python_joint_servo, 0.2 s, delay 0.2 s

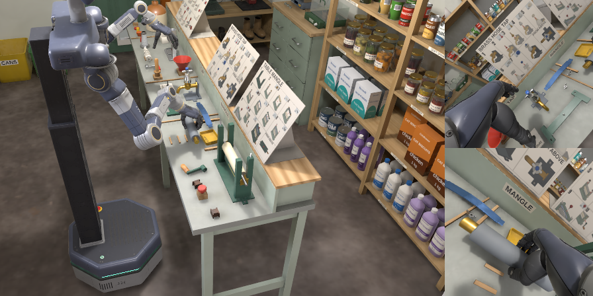R joints 25 33 -86 90 0 -75 66, 466 -10 85, 0 0 -100, 100 1 0, 38, tips 17 19 124, 21 72 126, 4 72 126, -13 73 122, -27 70 109. L joints 87 59 -56 98 72 -89 -19, 431 438 319, 0 0 -100, -97 26 0, 96, tips 15 12 123, 21 -106 124, 4 -106 125, -13 -107 122, -28 -104 102. Torso joints 696. Base. Camera 102 -1661 1243, 24 76 -61, 96 -29 2
right.servo_j([0.431, 0.581, -1.505, 1.576, -0.002, -1.317, 1.147])
right.gripper.move(0.038)
right.move_thumb(0.017, 0.019, 0.124)
right.move_index(0.021, 0.072, 0.126)
right.move_middle(0.004, 0.072, 0.126)
right.move_ring(-0.013, 0.073, 0.122)
right.move_little(-0.027, 0.070, 0.109)
left.servo_j([1.516, 1.035, -0.973, 1.712, 1.260, -1.545, -0.338])
left.gripper.move(0.096)
left.move_thumb(0.015, 0.012, 0.123)
left.move_index(0.021, -0.106, 0.124)
left.move_middle(0.004, -0.106, 0.125)
left.move_ring(-0.013, -0.107, 0.122)
left.move_little(-0.028, -0.104, 0.102)
torso.move(0.696)
base.move(0.000, 0.000, 0.000)

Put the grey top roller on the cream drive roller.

right.servo_j([0.555, 0.734, -1.388, 1.810, 0.213, -1.515, 0.970])
right.gripper.move(0.023)
right.move_thumb(0.016, 0.040, 0.119)
right.move_index(0.021, 0.060, 0.123)
right.move_middle(0.004, 0.065, 0.124)
right.move_ring(-0.012, 0.070, 0.121)
left.servo_j([1.517, 1.033, -0.973, 1.712, 1.260, -1.544, -0.340])
